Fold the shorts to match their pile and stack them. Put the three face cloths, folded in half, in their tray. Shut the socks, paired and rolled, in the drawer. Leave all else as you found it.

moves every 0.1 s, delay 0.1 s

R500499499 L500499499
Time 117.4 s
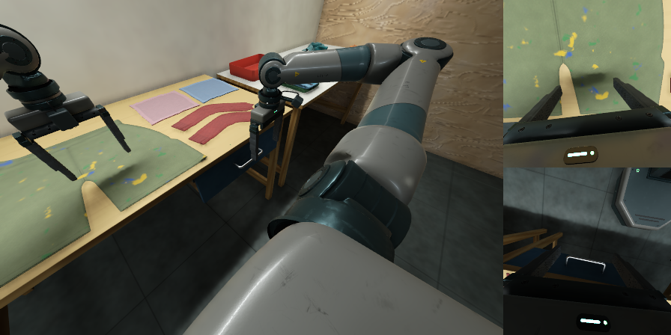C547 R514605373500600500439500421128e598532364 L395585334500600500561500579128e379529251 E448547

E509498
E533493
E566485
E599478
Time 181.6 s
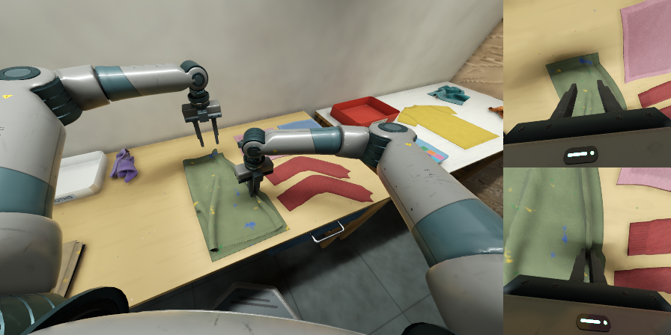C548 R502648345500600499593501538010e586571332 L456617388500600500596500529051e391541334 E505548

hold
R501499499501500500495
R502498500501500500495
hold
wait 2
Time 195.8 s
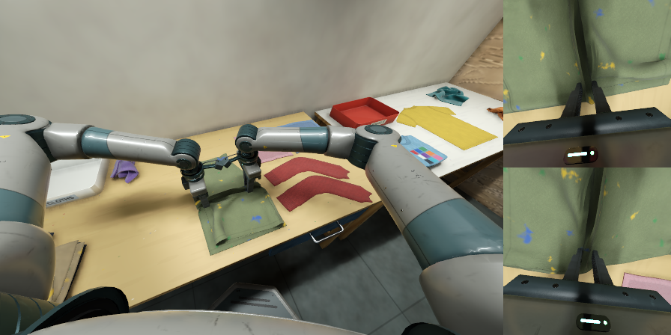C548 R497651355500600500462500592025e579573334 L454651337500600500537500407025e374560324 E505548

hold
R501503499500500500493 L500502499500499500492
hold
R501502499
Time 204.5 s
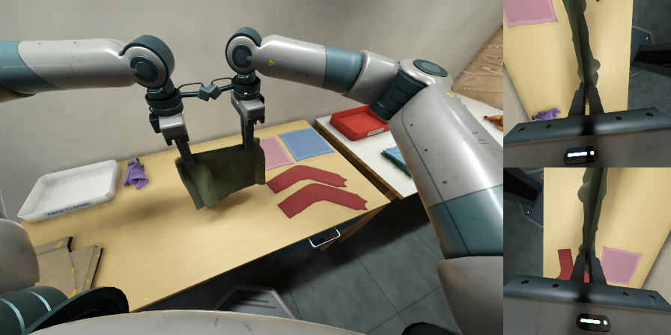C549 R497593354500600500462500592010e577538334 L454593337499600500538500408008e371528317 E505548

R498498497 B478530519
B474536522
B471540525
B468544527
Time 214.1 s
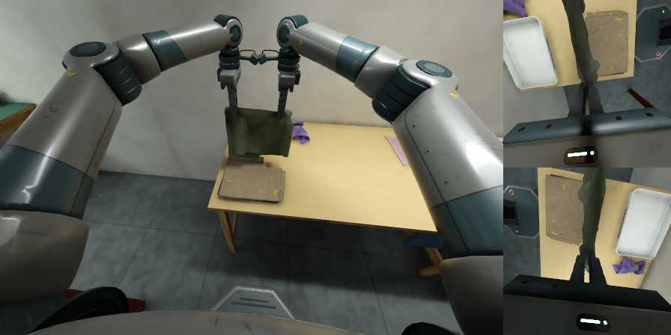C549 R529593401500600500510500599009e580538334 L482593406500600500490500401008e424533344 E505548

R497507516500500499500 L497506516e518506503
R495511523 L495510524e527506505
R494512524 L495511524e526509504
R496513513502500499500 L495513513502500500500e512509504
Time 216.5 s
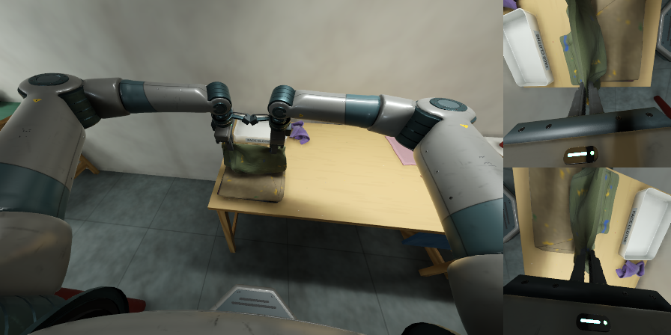C549 R524624382504595532510468594009e600555329 L477624386503595531491532406008e396546337 E505548

R498516476506500500500 L498516477507501499500
R498517477506500500500 L498517478507500499500
R499517479506500499500 L498518479506500499500
R499518481507500499500 L498518480506500500500
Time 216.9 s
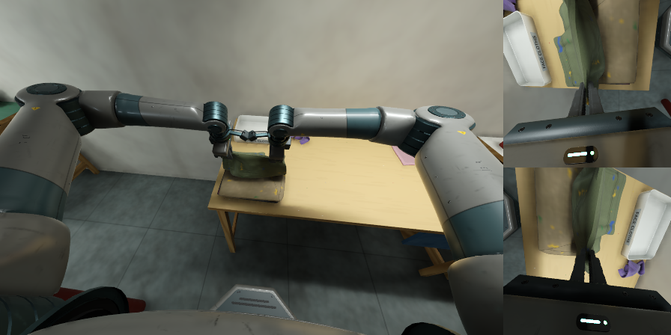C548 R523630374504592539510461592009e602559328 L477630379504592539491539408008e393550335 E505548

R499518481507500499500 L498518481506500500500
R499519481507500499500 L499518481507500499500e497515498
R499518481506500499500 L499518481507500499500
R498518481506500499500 L498518481507500499500
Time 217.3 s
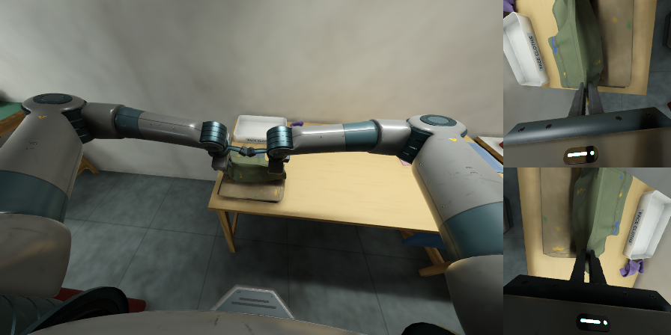C548 R523636369505589546509454588009e602564327 L476636373505589546491546412008e391556335 E505548

R498518481506500499500 L498518481507500499500
R498518481507500500500 L498518481507500499500
R499519481507500500500 L498518481507500500500
R499518481506500500500 L499518482506500500500
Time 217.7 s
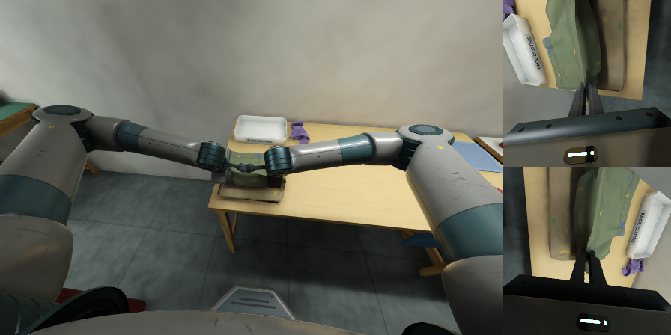C548 R522643363506585552509447585009e602571327 L475643367506585552491553415008e390562334 E505548

R499518482506500499500 L499517483506500500500
R499517484505500499500 L499517484506500499500
R498517484505500499500e493516499 L498517484506500499500
R499517484505500499500e493516499 L498517484505500499500
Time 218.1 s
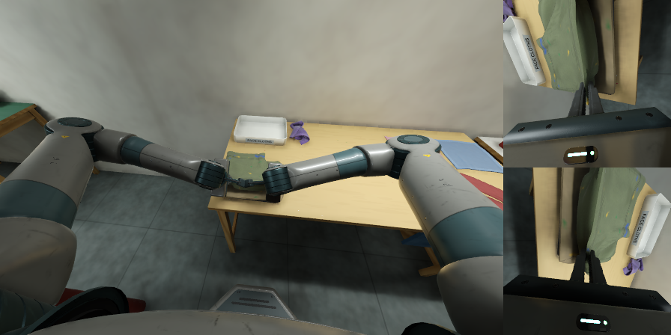C548 R522649358506581558508442581009e600577326 L475649362506581558492558419008e390570333 E505548

R499517483505500499500 L498517483505500500500
R499517484506500499500 L499517483505500500500e504521497
R499516485505500500500 L499516484505500500500e505520497
R499512489504500500500 L499511489504500500500e502513498
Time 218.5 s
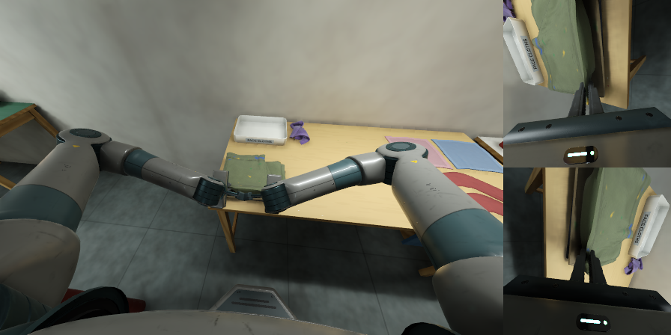C548 R521655353507578563508437577009e597583326 L474655357506578562492563422008e391577332 E505548

hold
L500501497
R501499498
hold
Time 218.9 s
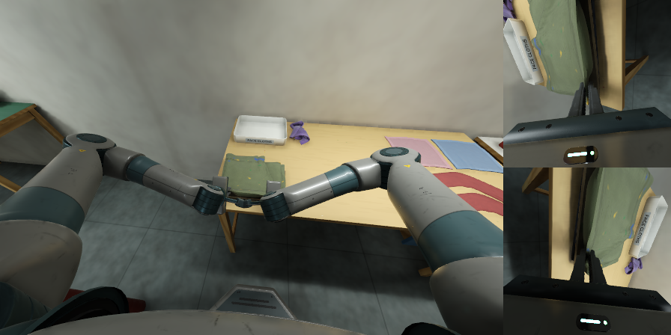C548 R521657351507577564508436576009e596585325 L474656356506577564492564424008e392579331 E505548

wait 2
R500499497 L501500497
R500499496500500501516 L501500496500500499518
hold
R500500497 L500500497
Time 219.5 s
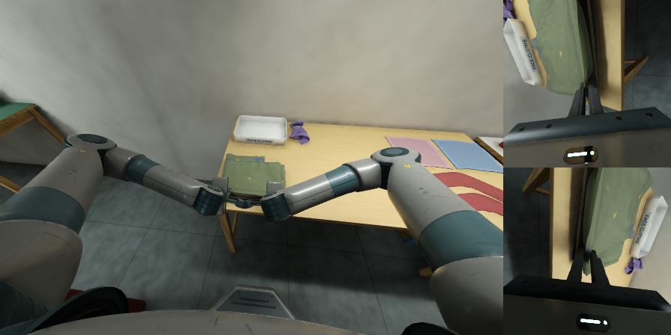C548 R521656350506577564508436576025e597585325 L474657355507577564492564424026e391579331 E505548

hold
hold
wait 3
R500497498 L501498497
R499492492496500500500 L500492491497500501500
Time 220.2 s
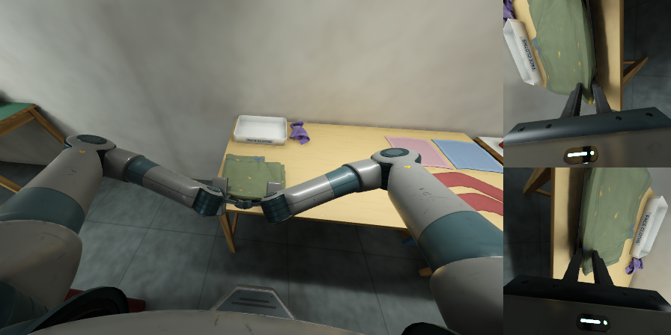C548 R521657350506577564508436576025e597586325 L474657355507577564492564424026e391580331 E505548

R499486485492500500500 L499486484493500501500
R499481479489500501500 L498481479490500501500
R499479477488500501513 L498479478488500502513
R499476481484500502500 L498476482484500502500
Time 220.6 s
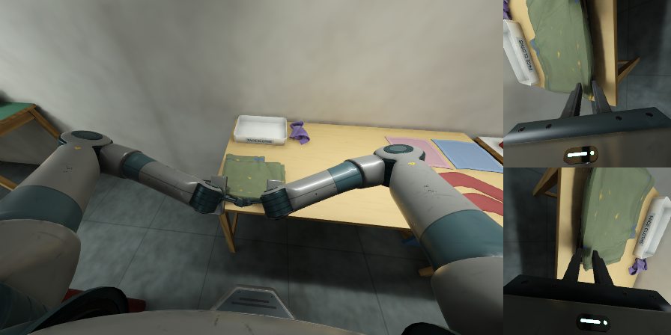C548 R520652345506583556509444582027e598582326 L474652350506582556492557418031e391575332 E505548

R499473487481500502500 L499473488480500503500
R499470492478500502500 L499470492477500503500e496453505
R500469493476500502500 L500468493476500503500
R500467493476500503500 L500466492476500502500
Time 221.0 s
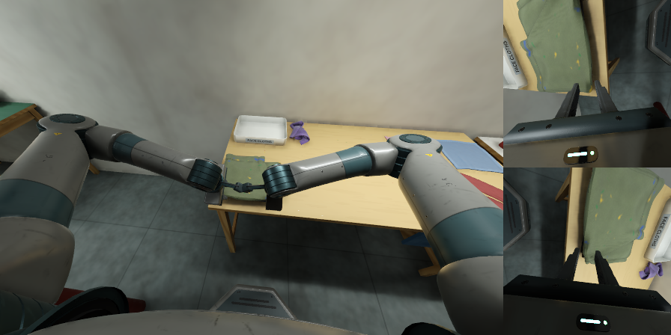C548 R520643341504594535510465593038e601573327 L473643347503594535490535407039e389561333 E505548

R499466493476500503500 L501466491475499502500
R499466493476500503500 L501466491475499502500
R499467493477500503500 L501467492477500502500
R500476494483500502500 L501476494483500501500
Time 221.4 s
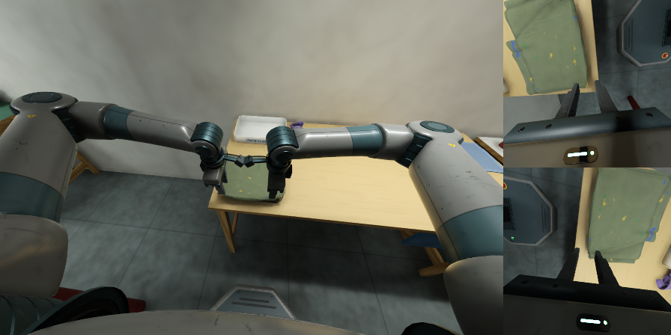C548 R520632340501600508510492599038e603565327 L473632344501600508490508401039e389551334 E505548

R500486496 L501486496
R500495497
hold
hold
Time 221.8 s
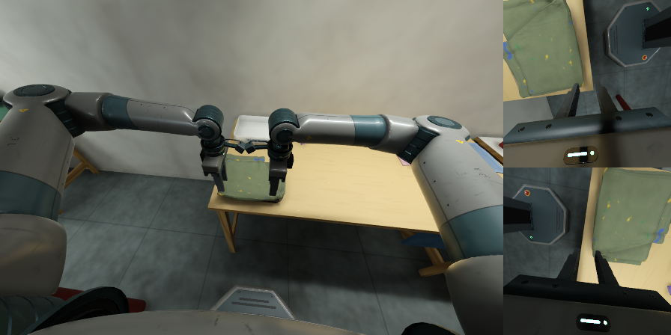C548 R520629339500600500510500599038e604563327 L473629344501600500490500400039e390549334 E505548

hold
B501498500
B504493500
B509486500
B514479500
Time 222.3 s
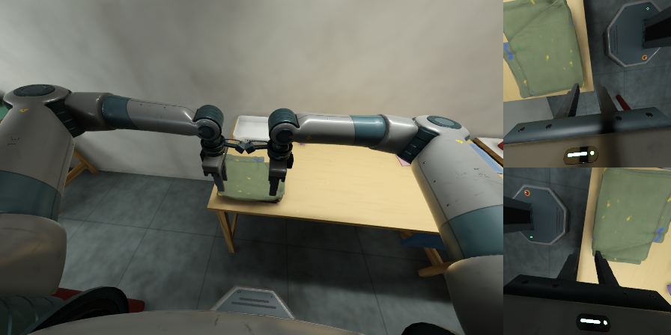C548 R520629339501600500510500599038e605563328 L474629344501600500490500400039e391549335 E505548

B518472500
B521465500
B525459500
B529454500
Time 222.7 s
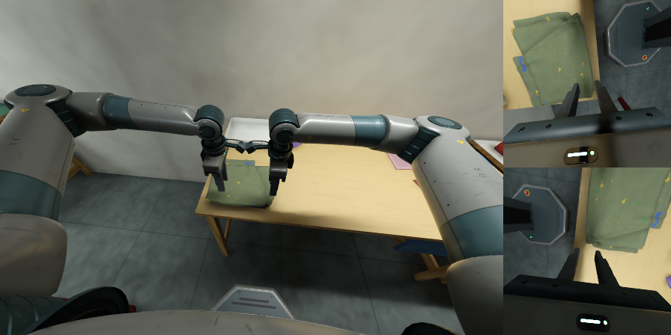C548 R520629339500600500510500599038e604563327 L474629344501600500490500400039e390549334 E505548

B532449499
B533445499
B535443500
B537441500
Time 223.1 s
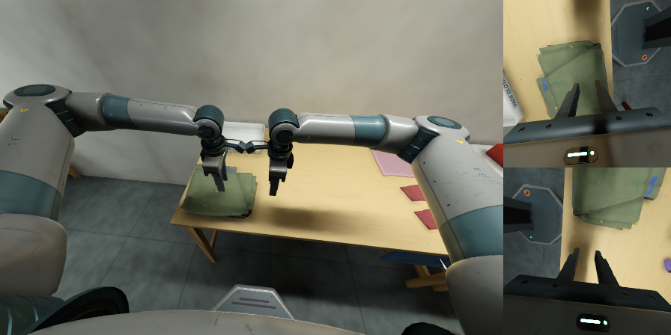C548 R520629339500600500510500599038e604563327 L473629344500600500490500400039e390549334 E505548

B537440499
B537440499
B537441500
B536443500
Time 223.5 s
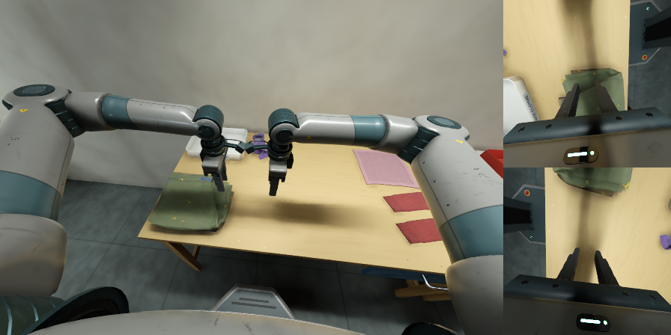C548 R520629339500600500510500599038e603563327 L473629344500600500490500400039e389549334 E505548

B534445499
B531449499
B529453500
B526458500
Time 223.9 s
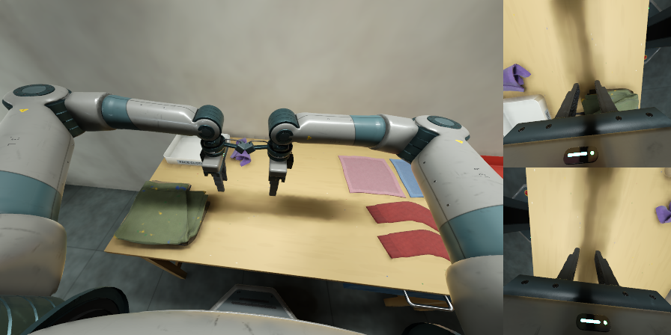C549 R519629339500600500510500599038e603563327 L473629343500600500490500400039e389549334 E505548

B522464500
B518470500
R498499498500500500500 B514477500
B510484500
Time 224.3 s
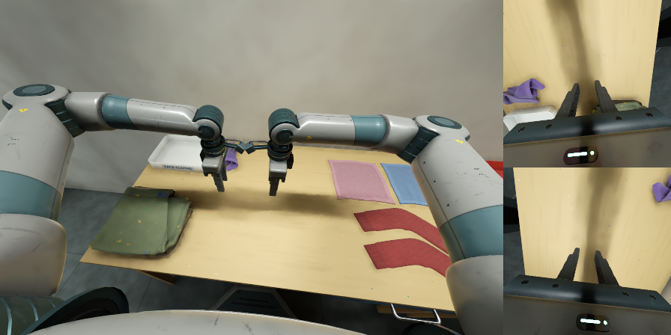C549 R519629338500600500510500599038e603563327 L473629343500600500490500400039e389549333 E505548

B505492499
hold
hold
hold
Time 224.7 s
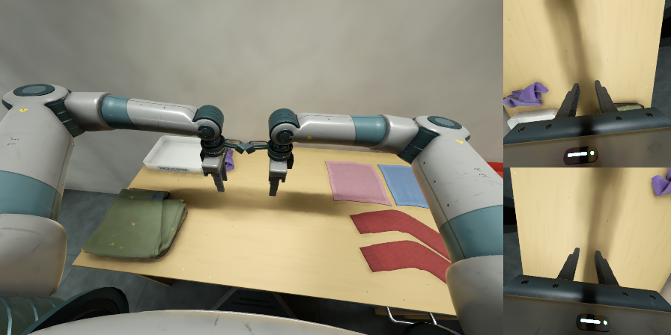C548 R520629339500600500510500599038e604563327 L473629343500600500490500400039e390549334 E505548

hold
hold
hold
hold
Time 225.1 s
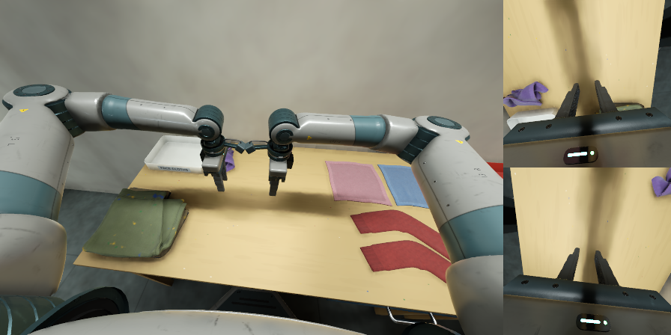C548 R520629339500600500510500599038e603563327 L473629344500600500490500400039e389549334 E505548

hold
R509499494500500500507 L497503509500493500506
R518498490 L495506520500486500500
R526498486 L493510528500480500500
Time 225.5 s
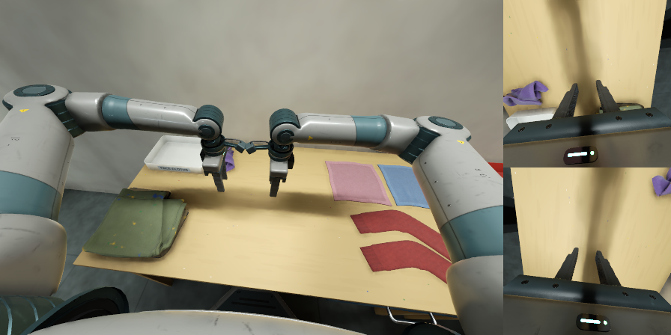C548 R522629338500600500510500599045e606564326 L472630346500600500496500400045e390550334 E505548

R528498485 L493510530500478500500
R529498485 L492511531500477500500
R528498485 L492510531501478500500
R528498485 L492510531501478500500
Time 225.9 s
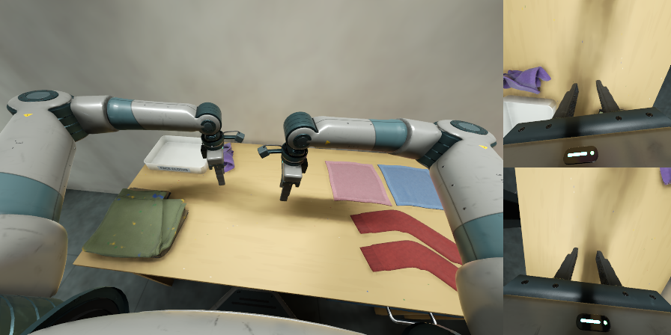C548 R531628333500600500510500599045e615563321 L470634357500600500522500402045e389553334 E505548

R528498484 L492511531501478500500
R529498484500499500500 L492511531500478500500
R529498484 L492511531500478500500e508506504
R528497485 L493510531500478500500e508505504
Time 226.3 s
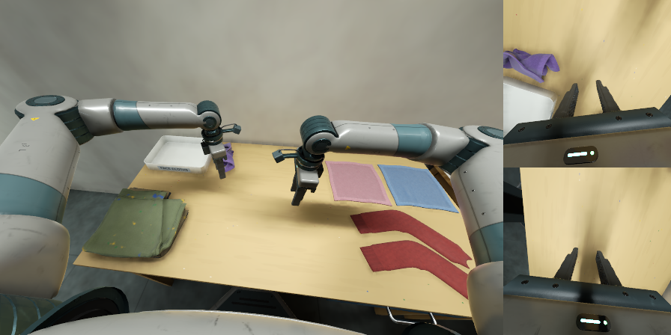C548 R540628328499600500510500600045e624563315 L467638367501600500546499411045e390555334 E505548

R528497485 L492510531501477501500e508505504
R528498485 L492511531501477501500e510506505
R528498485 L492511531501478500500
R528498485 L492510531501478500500
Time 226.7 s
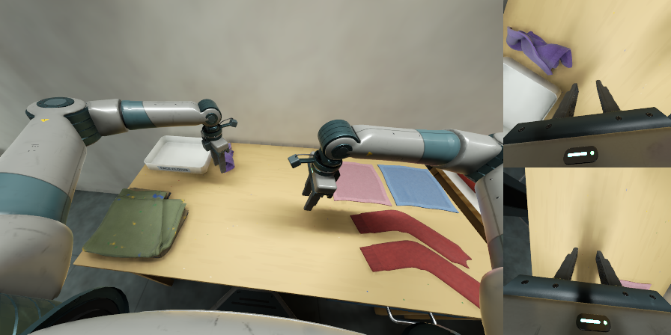C548 R550627324499600500509500600045e633562308 L464641378500600500567500426045e392557335 E505548

R526497486 L492509529501479500500
R519498489 L494506521501485500500
hold
L499500503500497500500
